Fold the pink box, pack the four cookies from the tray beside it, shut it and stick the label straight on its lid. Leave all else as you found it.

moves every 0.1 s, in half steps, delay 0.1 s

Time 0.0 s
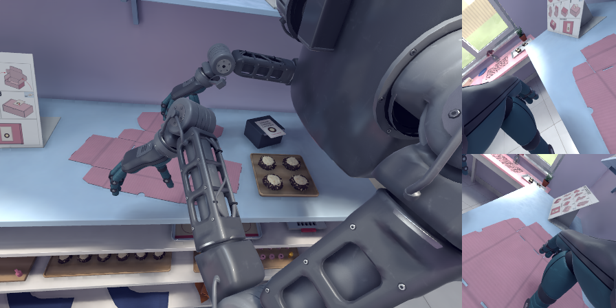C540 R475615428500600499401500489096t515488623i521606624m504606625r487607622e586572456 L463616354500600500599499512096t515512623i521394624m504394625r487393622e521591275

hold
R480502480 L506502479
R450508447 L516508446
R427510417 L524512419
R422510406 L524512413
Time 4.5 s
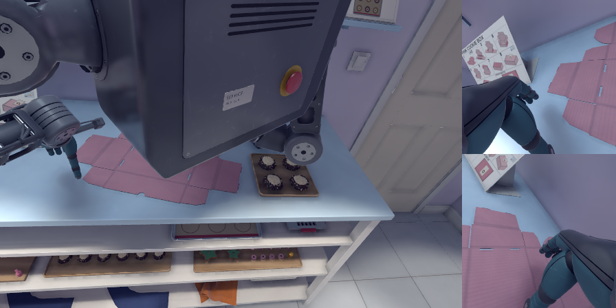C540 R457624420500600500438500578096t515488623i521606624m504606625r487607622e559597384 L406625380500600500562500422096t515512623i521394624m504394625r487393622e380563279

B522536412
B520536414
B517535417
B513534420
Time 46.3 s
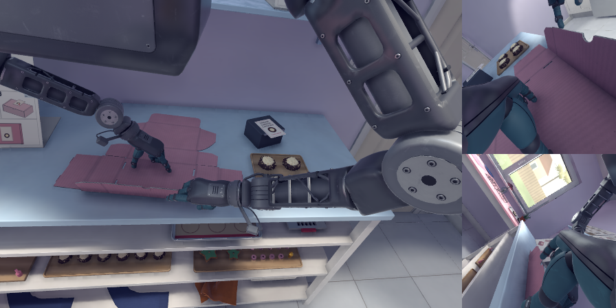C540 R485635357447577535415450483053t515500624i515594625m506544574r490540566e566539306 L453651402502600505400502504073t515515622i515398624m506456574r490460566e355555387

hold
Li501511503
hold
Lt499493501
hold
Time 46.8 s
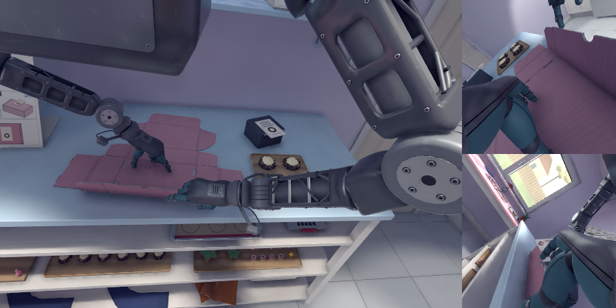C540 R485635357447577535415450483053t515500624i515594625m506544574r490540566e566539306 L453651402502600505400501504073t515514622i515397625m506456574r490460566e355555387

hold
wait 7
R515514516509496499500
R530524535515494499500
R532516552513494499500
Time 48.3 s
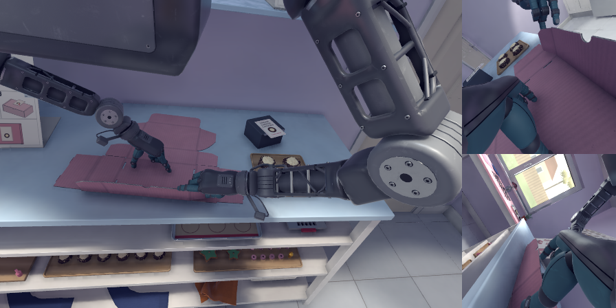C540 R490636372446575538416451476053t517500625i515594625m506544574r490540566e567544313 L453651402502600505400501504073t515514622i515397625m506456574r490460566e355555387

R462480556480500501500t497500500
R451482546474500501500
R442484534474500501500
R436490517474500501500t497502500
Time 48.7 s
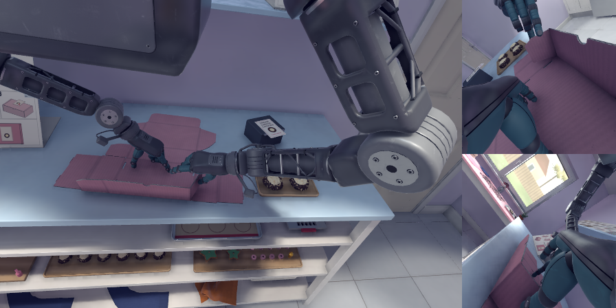C540 R480633381446580525416448485055t516499624i515594625m506544574r490540566e568548323 L453651402502600505400502504073t515514622i515397625m506456574r490460566e355555387

R433496502474500501500
R437502487474500501500
R442510474475500499500t499503500
R452518458483500500500
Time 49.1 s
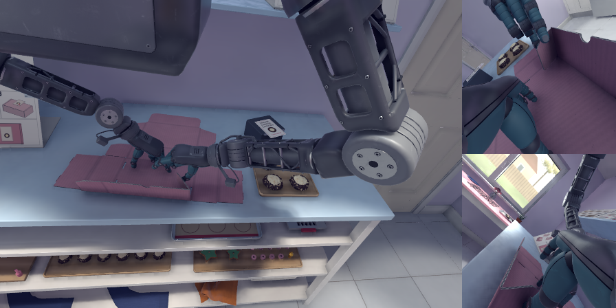C540 R468633379446583510416446494054t513500624i515594625m506544574r490540566e566553330 L453651402502600505400502504073t515514622i515397625m506456574r490460566e355555387

R465520452491500501500t501502500
R481514461
R496504488t502501500
R511494517e501500503
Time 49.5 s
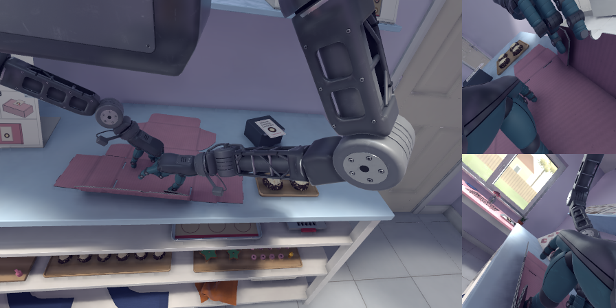C540 R463636373445583507416446496052t513501624i515594625m506544574r490540566e563554328 L453651402502600505400501504073t515514622i515397625m506456574r490460566e355555387

R521486536502500501500t502500500
R532482540509500499500t502500500
R541486533515500499500t502499500
R543490523517500500500
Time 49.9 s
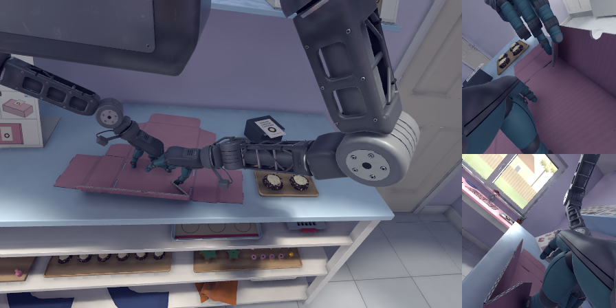C540 R469633380446583512416446493052t515502624i515594625m506544574r490540566e566552329 L453651402502600505400502504073t515514622i515397625m506456574r490460566e355555387

R542496514517500500500t500499500
R539498504517500500500
R539502500515500499500
R536504494515500499500
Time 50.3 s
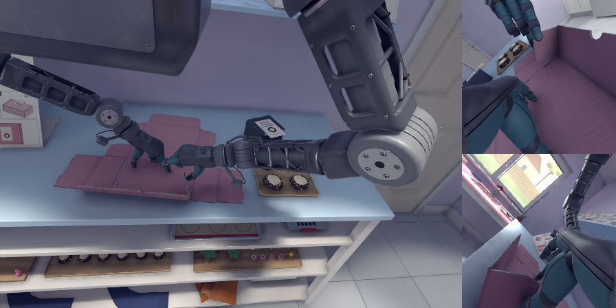C540 R477632382446581521416447487053t515501624i515594625m506544574r490540566e568549326 L453651402502600505400502504073t515514622i515397625m506456574r490460566e355555387

R535506492513500499500
R522504493509500499500
hold
Li500511502
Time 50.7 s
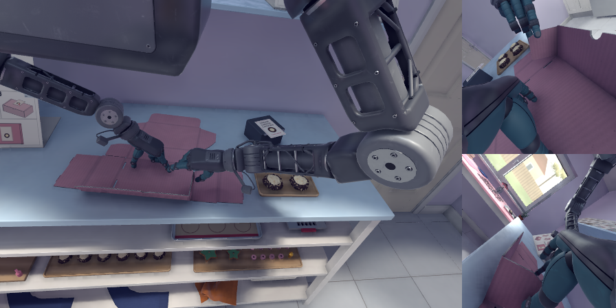C540 R481633381446580527416448484053t515501624i515594625m506544574r490540566e569548323 L453651402502600505400502504073t515514622i515397625m506456574r490460566e355555387

hold
R501500498
R504500501t500502500i500497500
R524492522492502493500t500507501i501494501m500500499r500500499
R547486545484504485500t500503500i500497500m499500500r500500499
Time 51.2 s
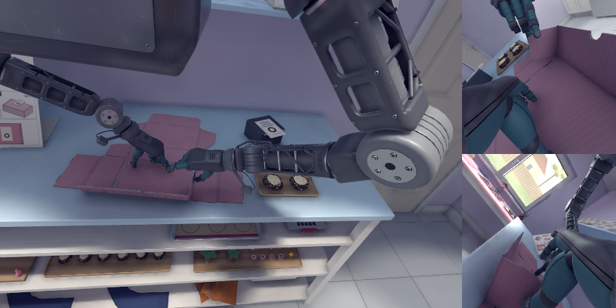C540 R482633382446580526416449484051t515502624i515592625m506544574r490540566e570547324 L453651402502600505400501504073t514514621i515397624m506456574r490460566e355555387

R559486565480504480500t500503497i500497496m500500501r500500501
R553494565480504480500t500508499i500493500m500500499r500500499 Li501511503
R541506567482504478500t500499499i500500499m501500500r500500501e517496556
R530518567484504479500t500501494i500497492
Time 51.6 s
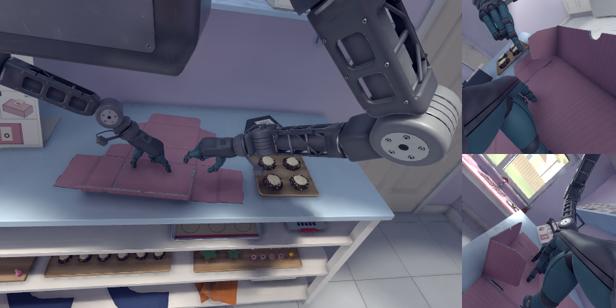C540 R493631394459590516409459493041t515509623i515586624m506544574r490540566e577543336 L453651402502600505400502504072t515514621i515398624m506456574r490460566e355555387

R521528568484504479500t500500493i500499492m500500501 Li501511503
R518532571487504478500t499503492i500498492 Li502511502
R514536570487502478500t499504491i500497492
R513538569487502478500t500505492i500496493
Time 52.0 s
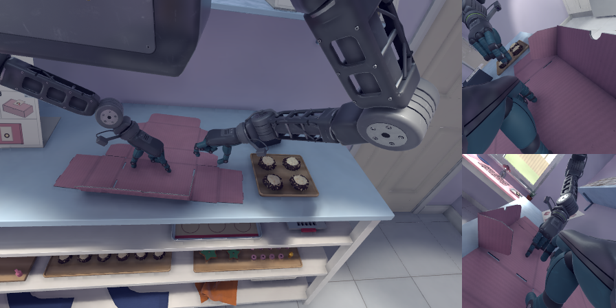C540 R498637407473596508404473498038t515510615i515583616m506544575r490540566e574547348 L453651402502600505400502504072t515514621i515398625m506456574r490460566e354555387

R512546564489502479500t501505493i501495494
R509552557491502479500t501506498i501495500m500500499r500500499 Li501511503
R505550538495500485500t500502498i500499498
R503544520499500491500t500504499i500496499
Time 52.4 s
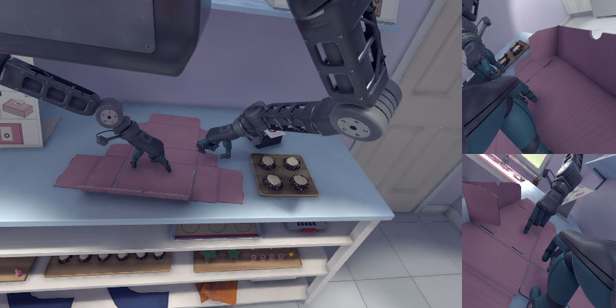C540 R500647420487599500401487501028t516517608i516577610m506544574r490540566e567553360 L453651402502600505400502504072t515514622i516398625m506456574r490460566e354555387

R503536503500500496500t500508498i501492497m500500497r500500497
R500528500t500499499i500501499m500500501r500500501
R500516500t500496500m500500501r500500501
hold
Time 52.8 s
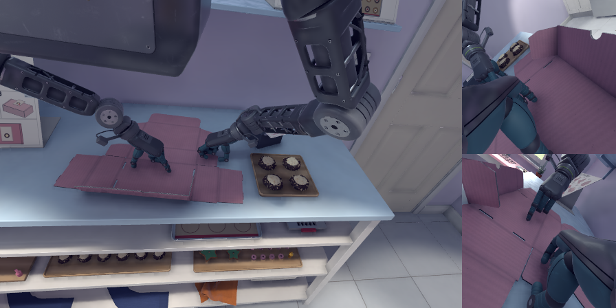C540 R501654421489599500401489501023t516520606i516574607m506543573r490540565e563556362 L453651402502600505400502504072t515514622i515398625m506456574r490460566e354555387

hold
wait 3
R501500498
hold
R501504498
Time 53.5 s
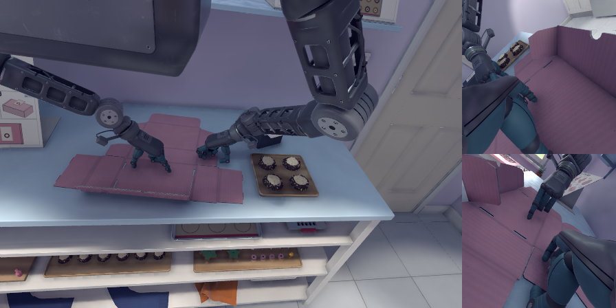C540 R501654421490599500401490501029t516516607i516577607m506544574r490540566e563556361 L453651402502600505400502504072t515514622i515398625m506456574r490460566e354555387

R501506498
R500506500
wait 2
R501502498
hold
R501504498
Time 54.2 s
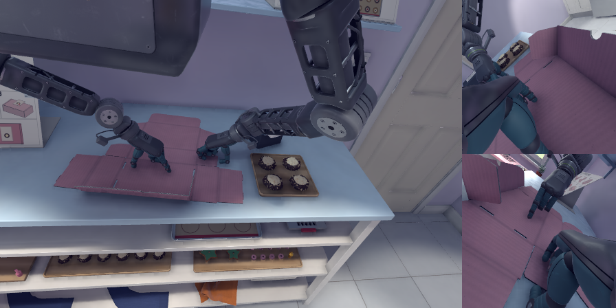C540 R501655421490599500401490501029t516516607i516577607m506544574r490540566e563556362 L453651402502600505400502504072t515514622i515398625m506456574r490460566e354555387

R501508498
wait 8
R494508498
R488506498
R482506497t500499500
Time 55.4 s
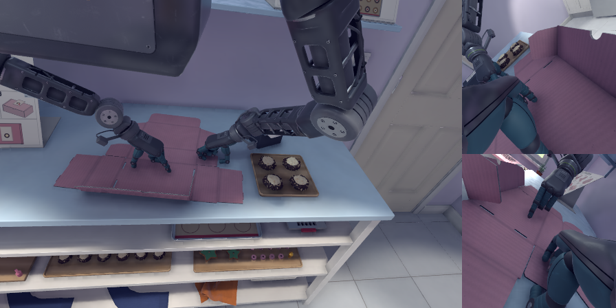C540 R501655421491600500400491501029t516516607i516577607m506544574r490540566e563556362 L453651402502600505400502504072t515514621i515398625m506456574r490460566e354555387

R479506499
R480506497
R480506497t500499500
Li500510502
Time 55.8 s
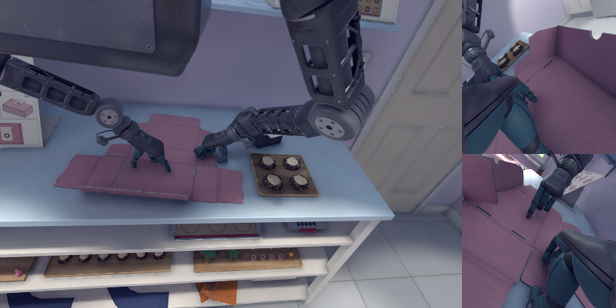C540 R498655422491600500400491501031t516515607i516577607m506544574r490540566e562556362 L453651402502600505400502504072t515514621i515399625m506456574r490460566e354555387

R482506496t499501500
hold
Rt499503499
R487496495498500499500t499504499 Li501510502
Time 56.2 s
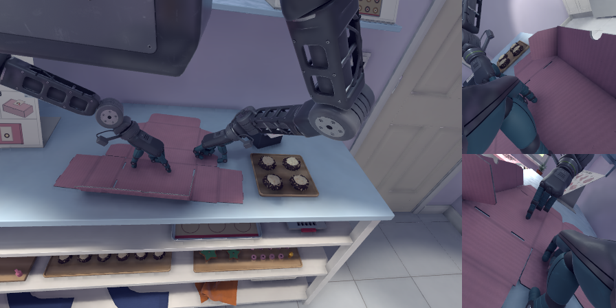C540 R498655422491600500400491501032t516513608i516577607m506544574r490540566e562556362 L453651402502600505400502504072t515515621i515399625m506456574r490460566e354554387

R489484496498500493500
R485474499500500489500
R481470499500500487500t500505498
R477470498499500485500
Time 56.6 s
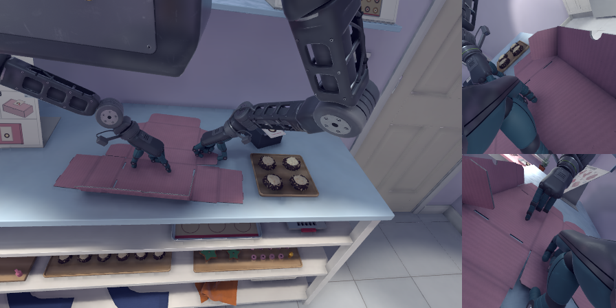C540 R498651422499600500400499501032t516514608i516577607m506544574r490540566e565554363 L453651402502600505400502504072t515514621i515399625m506456574r490460566e354555387

R474470496499500485500t499505497
R469472497499500485500t499506497
R467478496499500487500
R473486498
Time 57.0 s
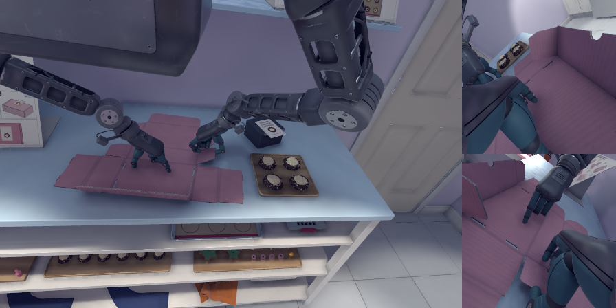C540 R495645422511599500401511501030t516516607i516577607m506544574r490540566e566552366 L453651402502600505400502504072t515515621i515399625m506456574r490460566e354554387

R480496497
hold
Li502510502
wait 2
R497512497500500506500
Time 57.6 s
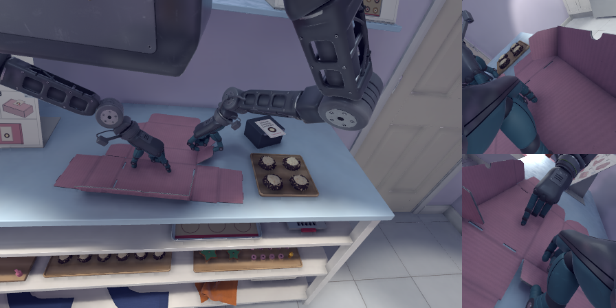C540 R495644422512599500401512501029t516516607i516577607m506544574r490540566e566552366 L453651402502600505400502504072t515515621i515399625m506456574r490460566e354555387

R508518497500500511500
R515522495500500513500
R516518497500498511500t499502499
R516514497501500509500
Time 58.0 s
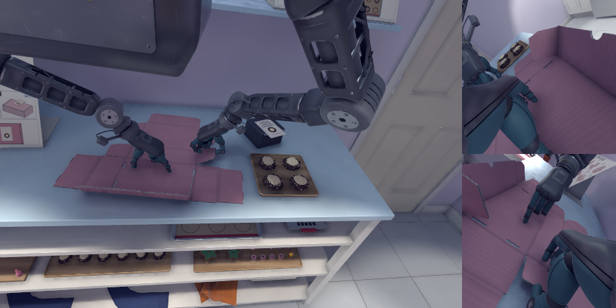C540 R498647421505600500400505501026t515519606i516577607m506544574r490540566e567552364 L453651402502600505400502504072t515514622i516399625m506456574r490460566e354555387

R516510497500500506500
R520512499499500508500t501498501
R521518501500500511500t501497501
R515522499500500522500t501497501
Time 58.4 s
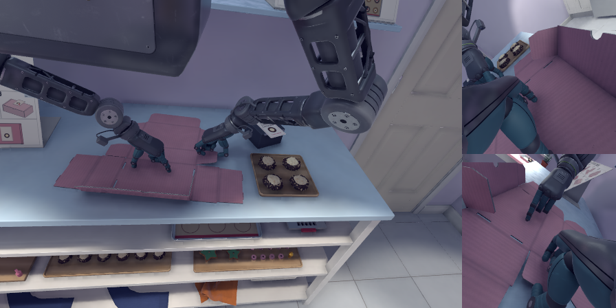C540 R501650422499600500400499501028t516518606i516577607m506544574r490540566e567552363 L453651403502600505400502504072t515514622i516398625m506456574r490460566e354555387

R504518500499500532500
R500514500501500537500 Li501510502
R499510504501500537500
R493508502501500526500
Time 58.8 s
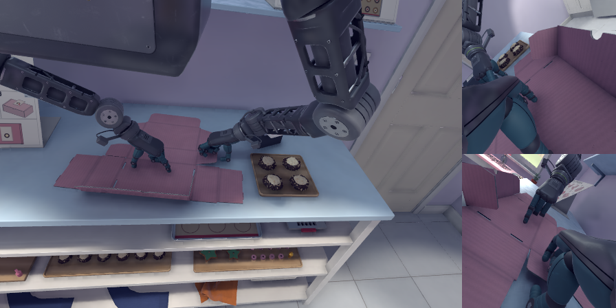C540 R501653422476597500403476501029t516516607i516577607m506544574r490540566e562556361 L453651402502600505400502504072t515514622i516398625m506456574r490460566e354555387

R482504504
R474502501501500503500 Li501510503
R473500503
R473482503500500496500
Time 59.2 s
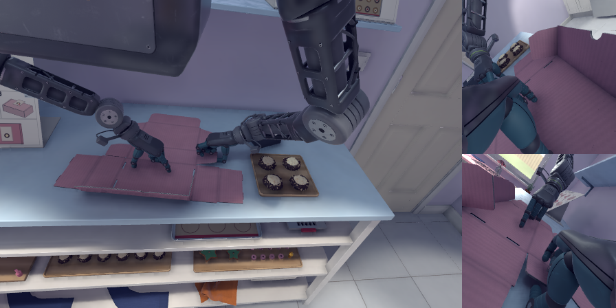C540 R496653422470596500404470501029t516516607i516577607m506544574r490540566e559558362 L453651402502600505400502504071t515514622i515399625m506456574r490460566e354555387

R471462502499500491500
R466454500500500487500
R456458498499500485500
R445468498499500485500
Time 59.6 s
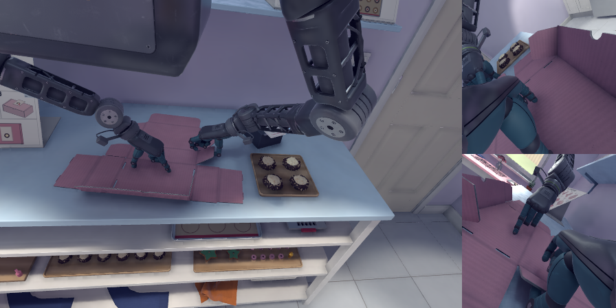C540 R490645423478598500402478501029t516516607i516577607m506544574r490540566e564555363 L453651402502600505400502504071t515514622i515399625m506456574r490460566e354555387

R440480501499500485500 Li500509502
R436496499500500489500
R438506500 Li500508502
R443520498t499500500
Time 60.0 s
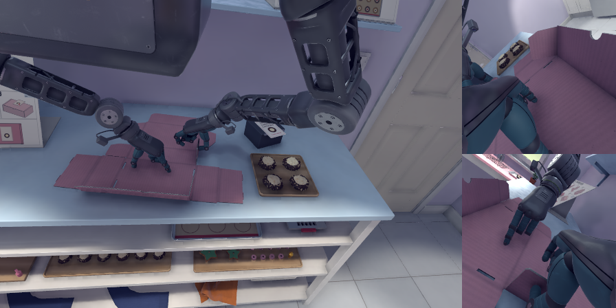C540 R478643423486599500401486501029t516516607i516577607m506544574r490540566e560556367 L453651402502600505400502504071t515514622i515399625m506456574r490460566e354555387

R451532499
R460546498 Li501508501
R473552498 Li501507501
R485540499
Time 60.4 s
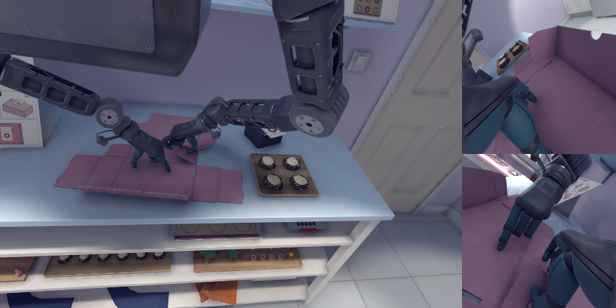C540 R469651423486599500401486501030t515516607i516577607m506544574r490540566e551561369 L453651402502600505400502504071t515514622i515398624m506456574r490460566e355555387

hold
R506494496 Lt500494501i501509502
R512472496
R526456499 Li501511503
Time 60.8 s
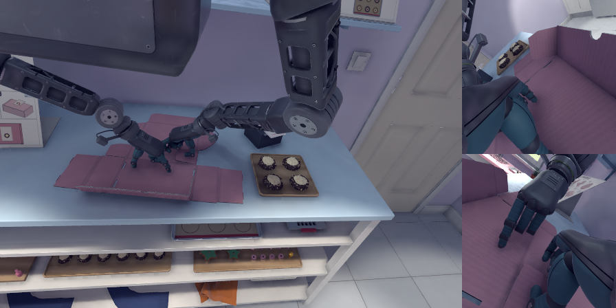C540 R470650423486599500401486501029t515516607i516577607m506544574r490540566e552561369 L453651402502600505400501504071t515513622i515398624m506456574r490460566e355555387

R539454500
R544468497t501500500
R541480498 L493520495
R539490500499500502500
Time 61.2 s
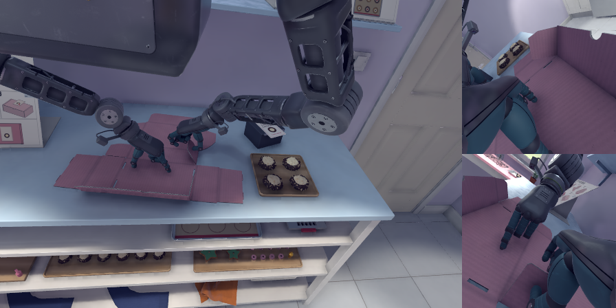C540 R478643423486599500401486501029t516516607i516577607m506544574r490540566e560556367 L453651402502600505400502504071t515514622i515399625m506456574r490460566e354555387

R539494500
R530498499499500502500
hold
hold
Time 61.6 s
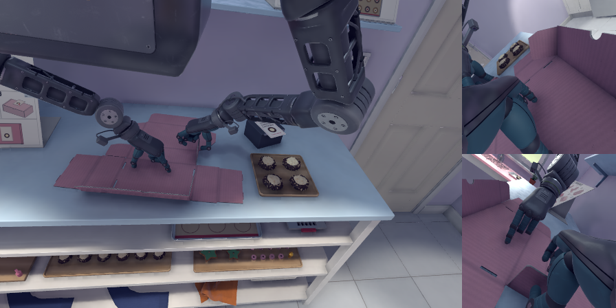C540 R483642423485599500401485501029t516516607i516577607m506544574r490540566e563555365 L453651402502600505400502504071t515514622i515399625m506456574r490460566e354555387

R501502498
hold
hold
R501478498
R501446498
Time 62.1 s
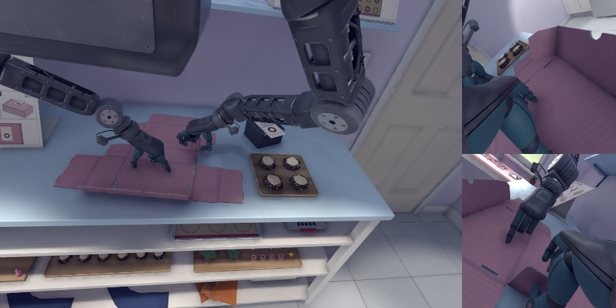C540 R483642423485599500401485501029t516516607i516577607m506544574r490540566e564554365 L453651402502600505400502504071t515514622i515399625m506456574r490460566e354555387

R520428493501500498500 Li502510502
R549436484
R580460470
R600484463
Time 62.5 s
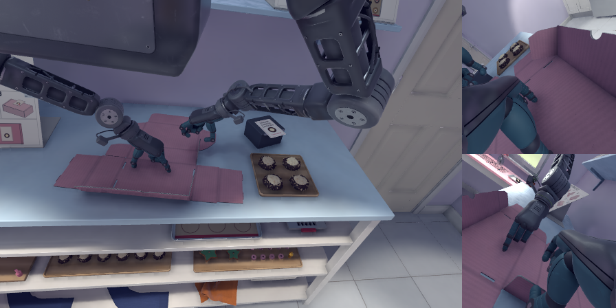C540 R489630421486599500401486501029t516516607i516577607m506544574r490540566e575545362 L453651403502600505400502504071t515514622i516398625m506456574r490460566e354555387

R606508450
R603526443499500497500 Li501510502
R589544433500498496500
R574560428
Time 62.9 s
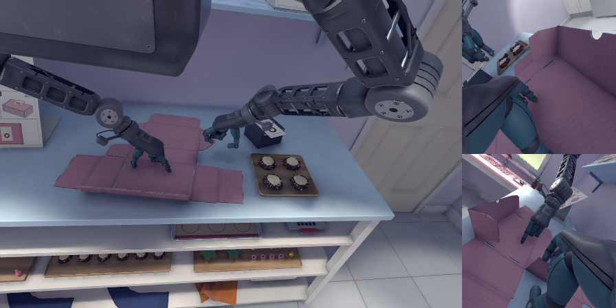C540 R510632411487599500401487501029t516516607i516577607m506544574r490540566e583536353 L453651403502600505400502504071t515514622i516398625m506456574r490460566e354555387

R565570424500500496500
R560574420
R547556439500500496500
R523528468 Li500510503
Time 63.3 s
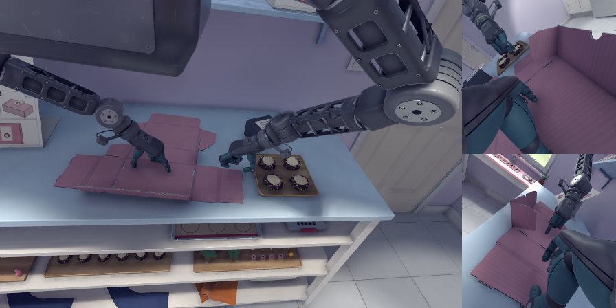C540 R523645395489599500401489501029t516516607i516577607m506544574r490540566e584535346 L453651403502600505400502504071t515514622i516398625m506456574r490460566e354555387

hold
hold
Li501510502
Li501508502
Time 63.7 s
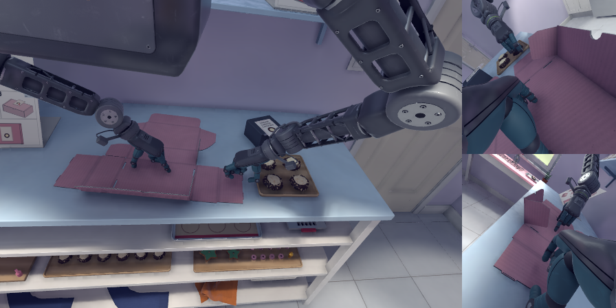C540 R524647393490599500401490501029t516516607i516577607m506544574r490540566e584535346 L453651402502600505400501504071t515513622i515399625m506456574r490460566e355555387

Li501508501
Li501507501
hold
Li501508502
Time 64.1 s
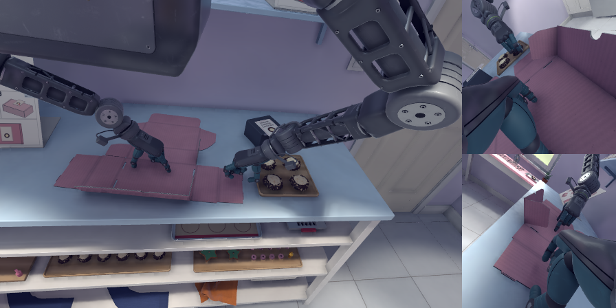C540 R524647394490599500401490501029t516516607i516577607m506544574r490540566e584535346 L453651402502600505400502504071t515513622i515398624m506456574r490460566e354555387

Li501509502
R501506498 Li501510503
R501516498
R499524497
R498528499 Li501510502
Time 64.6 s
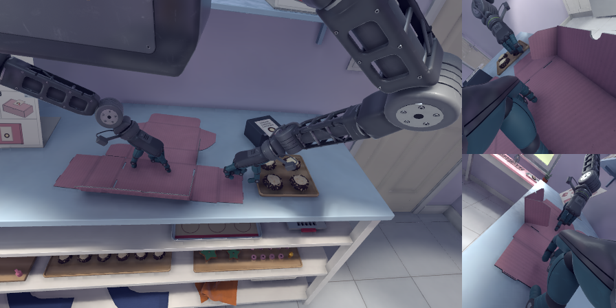C540 R525649393490599500401490501029t516516607i516577607m506544574r490540566e582537346 L453651402502600505400502504071t515513622i515399625m506456574r490460566e354555387

R500528500
R500528500
R499522497
R493512497
